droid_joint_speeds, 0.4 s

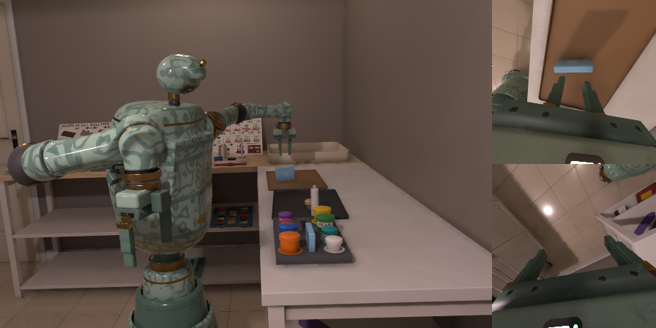R joints 97 98 -78 102 136 -125 48, 341 -563 193, 1 0 -100, -1 100 0, 110. L joints 52 100 -57 45 136 -104 -85, 216 799 148, 0 0 -100, 91 42 0, 34. Torso joints 309. Base. Camera 797 -1186 490, -37 91 -19, 93 36 -4

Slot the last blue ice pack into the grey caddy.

[0.00, 0.00, 0.00, 0.00, 0.00, 0.00, 0.00, 0.00, -0.09, 0.00, -0.02, 0.00, 0.04, 0.08, 0.61, 0.69, 0.000, 0.000, -0.001, 0.001]
